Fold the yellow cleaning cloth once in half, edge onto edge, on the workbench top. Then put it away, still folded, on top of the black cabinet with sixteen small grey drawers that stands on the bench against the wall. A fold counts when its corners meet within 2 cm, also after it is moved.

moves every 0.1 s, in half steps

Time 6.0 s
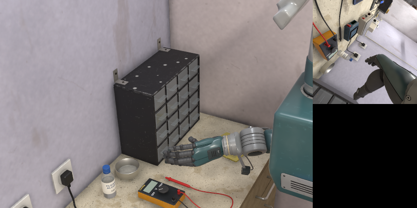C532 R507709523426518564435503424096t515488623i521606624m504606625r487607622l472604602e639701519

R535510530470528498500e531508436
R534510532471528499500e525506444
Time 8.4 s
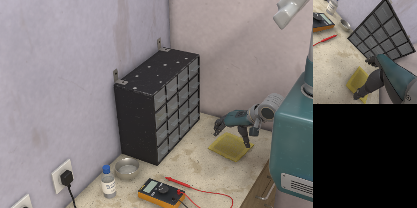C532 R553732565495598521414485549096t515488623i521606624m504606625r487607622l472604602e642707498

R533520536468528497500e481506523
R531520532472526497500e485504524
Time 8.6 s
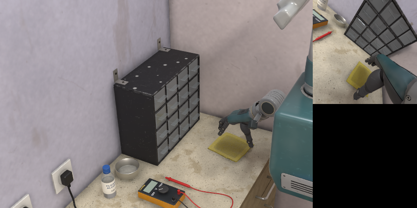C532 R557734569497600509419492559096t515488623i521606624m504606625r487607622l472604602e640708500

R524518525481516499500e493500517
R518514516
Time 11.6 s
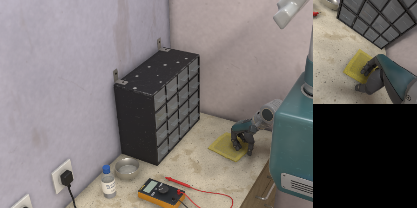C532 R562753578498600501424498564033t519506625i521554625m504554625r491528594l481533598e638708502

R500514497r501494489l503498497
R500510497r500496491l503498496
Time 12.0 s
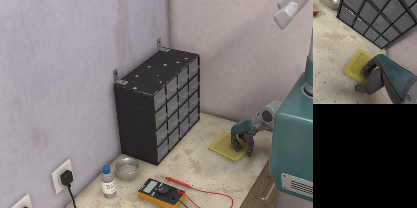C532 R562753578497600502424497564032t518506625i521553625m504553625r492523584l482530593e637709502

Rt498498500r500500495l503499497
Rt497496500r500501495l503499496
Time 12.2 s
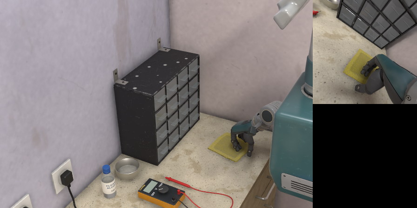C532 R562753578497600502424497564032t518506625i521553625m504553625r492524581l482529592e637709502

Rt500512500r500501495
Rt502522500r500501496l502500497
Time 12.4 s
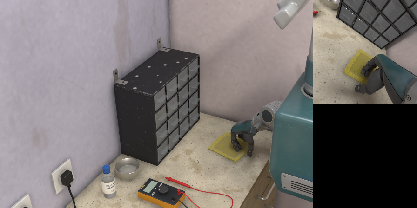C532 R562753578497600502424497565031t517508625i521553625m504553625r492525577l482528589e637709502

Rr500501496l502500496
Rr499501496
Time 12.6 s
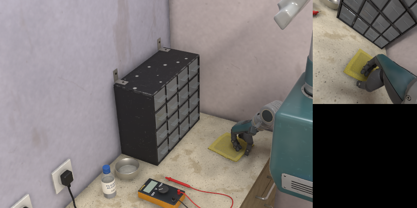C532 R562753578498600501424497564021t519518626i521554625m504554625r492525576l482528587e637709502

Rr499501496l503500496
Rr499502496l503500496
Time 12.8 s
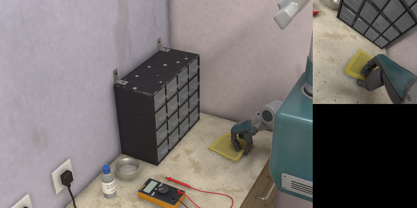C532 R562753578498600501424497564017t519522625i521554625m504554625r492526573l482528585e637709502

Rr500502496l502500496
Rr500502496l502500496
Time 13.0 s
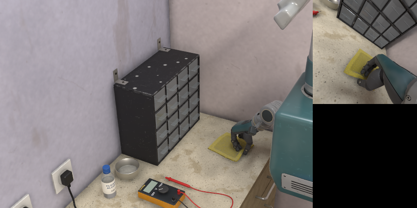C532 R562753578498600501424497564015t519523625i521554625m504553625r492527570l483527583e637709502

Rr500502496l502500495
Rr499502497l502500495
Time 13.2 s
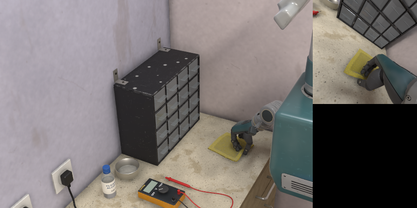C532 R562753578498600501424497564015t519524625i521554625m504553625r492529567l482527579e637709502

Rr499503497l502500495
Rr499503497l502500495
Rr500503497l502500496
Rr500503497l502501496
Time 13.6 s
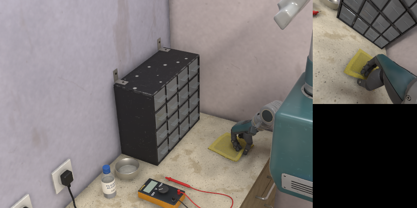C532 R562753578498600501424497564015t519524625i521554625m504553625r491532564l482527575e637709502

R500508497r499503497l501501496
R500504497r499503497l501501496
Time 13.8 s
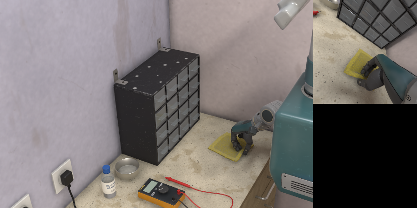C532 R562753578498600501424497564015t519524625i521554625m504553625r491535561l482528571e637709502

R500502497r499503498l501501496
Rt500504499r500503498l501501496
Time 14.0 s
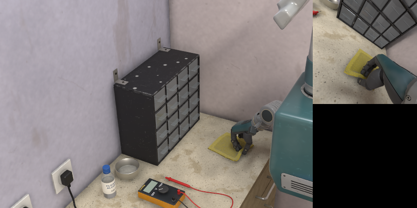C532 R562753578498600501424497564012t520526625i521553625m504553625r490537559l482528569e637709502

Rl501501496
Rl501501496
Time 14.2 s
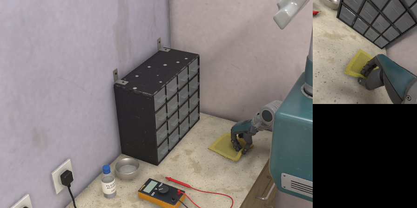C532 R562753578498600501424497564010t520528624i521553625m504553625r491538558l482529567e637709502

Rl501502496
hold
Rt501505501l500502497
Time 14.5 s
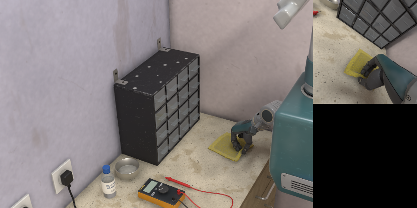C532 R562753578498600502424497564010t520529624i521553625m504553625r491538558l482530564e637709502

Rt503520496l500502497
Rt503522495l500502497
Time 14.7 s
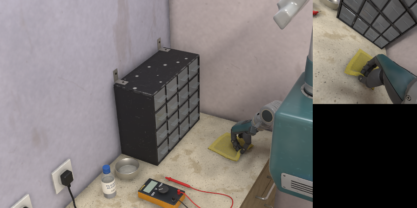C532 R562753578498600502424497564004t521534624i521553625m504553625r491538558l481531562e637709502

Rl500502497
Rl500502497
Rl500502497
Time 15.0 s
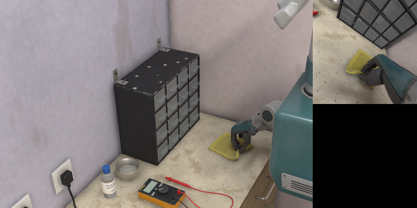C532 R562753578498600502424497565000t521541623i521557626m504554625r491538558l481533560e637708502

Rl500502497
Rl500502497
Rl500502498
Rl500503498
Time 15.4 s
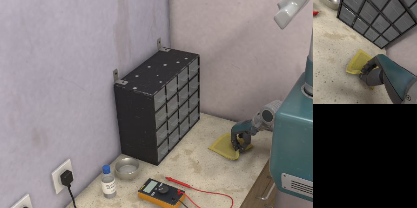C532 R562753578497600502424497564000t521541623i521557626m504554625r491538558l479537555e637708502

hold
hold
R497490500498500496500
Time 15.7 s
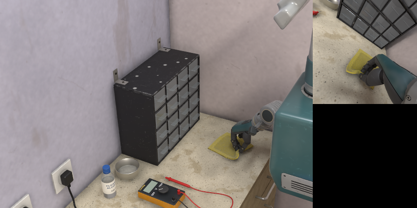C532 R562753578498600501424497565000t521541623i521557626m504554625r491538558l479538555e637708502

R494478501495500494500
R487462508493500490500
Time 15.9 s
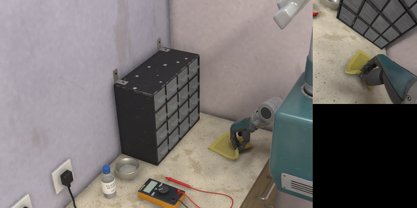C532 R562750578500600499424501564000t522543623i522559627m504554625r491538558l479538555e637708503

R481456513489500487500
R469454522489500485500
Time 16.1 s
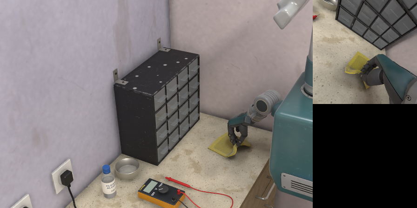C532 R560746580505600495424507564000t522543623i522559627m504554625r491538558l479538555e635708509

R462462529486500482500
R460478533486500482500
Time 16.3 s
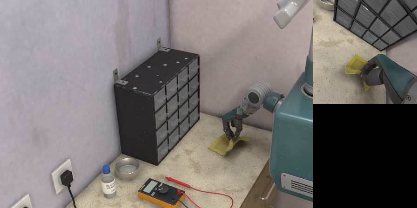C532 R556742583511599490424515564000t522543623i522559627m504554625r491538558l479538555e631707517

R461492531486500482500
R467510526487500483500
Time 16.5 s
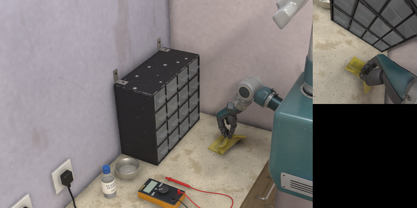C532 R552742586517597485425522563000t522543623i522559627m504554625r491538558l479538555e625705524

R472520522489500485500
R476528517489500487500
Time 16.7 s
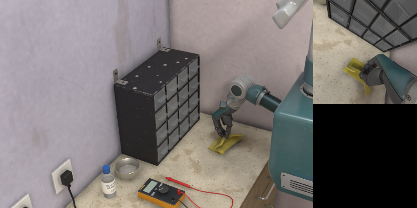C532 R550745589522596481427529562000t522543623i522559627m504554625r491538558l479538555e620704529

R480528515493500490500
R485520511495500494500
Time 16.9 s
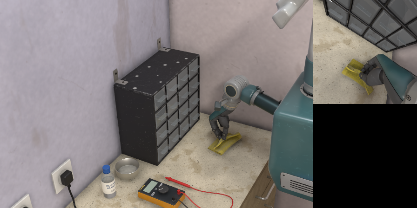C532 R548748590525594478428533561000t522543623i522559627m504554625r491538558l479538555e616704532

R491512506498500496500
R494504501
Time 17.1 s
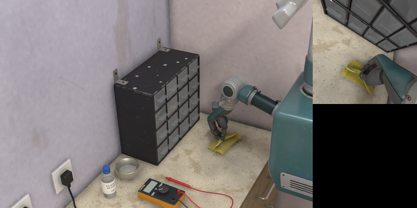C532 R547749591526594478428535561000t522543623i522559627m504554625r491538558l479538555e614704533

hold
hold
hold
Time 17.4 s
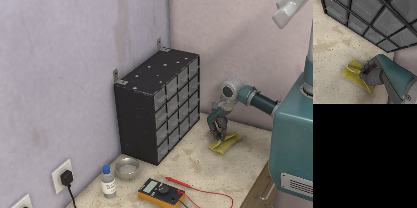C532 R547749591526594478428535561000t522543623i522559627m504554625r491538558l479538555e614704533

hold
Rt498481502i499507500m500507500
Rt498477503
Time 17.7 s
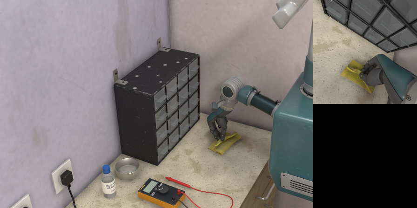C532 R547749591526594478428534561000t522543623i522559627m504554625r491538558l479538555e614704533

Rt497469504i499509501m500508500
Rt497470500i499512501m500509501
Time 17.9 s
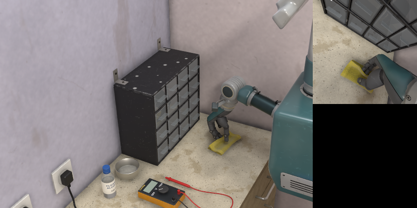C532 R547749591526594478428534561027t520522626i521566627m504561625r491538558l479538555e614704533

Rt497477499i500512501m500510501
Ri500511500m500510501
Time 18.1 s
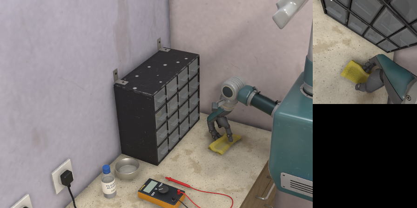C532 R547749591526594478428534561051t518505626i520574628m504567626r491538558l479538555e614704533

Ri500511499m500510500
Ri500510499m500511500
